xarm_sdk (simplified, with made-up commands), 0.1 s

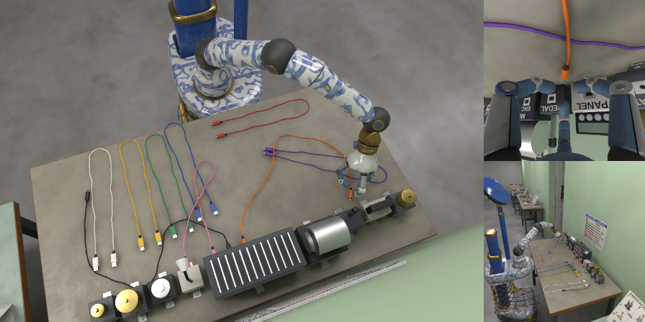R 648 295 45, 49 -22 -84, 74 62 27, 30, tips 0 -23 132, 20 11 133, -20 11 132. Base. Camera 858 -187 1086, -37 15 -92, 33 94 2
arm.set_servo_cartesian([648.4, 294.9, 44.8, 162.3, 28.0, 121.4])
arm.set_gripper_position(182)
arm.move_thumb(0.0, -23.3, 132.5)
arm.move_index(20.2, 11.2, 132.8)
arm.move_middle(-20.3, 11.5, 132.3)
base.move(0.0, 0.0, 0.0)

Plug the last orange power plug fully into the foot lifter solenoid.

arm.set_servo_cartesian([653.2, 300.7, 36.6, 161.6, 28.2, 121.0])
arm.set_gripper_position(183)
arm.move_thumb(0.0, -23.2, 132.4)
arm.move_index(20.3, 11.1, 132.7)
arm.move_middle(-20.5, 11.6, 132.4)
base.move(0.1, 0.0, 0.0)
